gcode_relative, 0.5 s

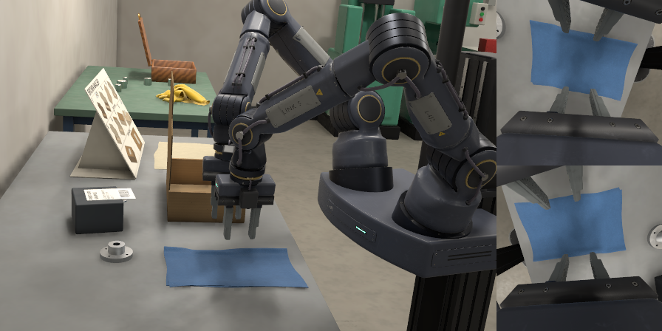R 454 -52 906, 3 13 -99, 96 -28 -1, 40. L 465 58 907, -2 -12 -99, -99 13 0, 40. Base. Camera 907 1130 1392, -37 -88 -28, -93 36 8

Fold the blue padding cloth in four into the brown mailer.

T1 G91 G1 X-3.7 Y6.8 Z1.5 A-0.1 B-0.5 C3.1 S40.4
T2 G91 G1 X5.6 Y2.2 Z0.5 A-0.5 B0.2 C-3.0 S40.4
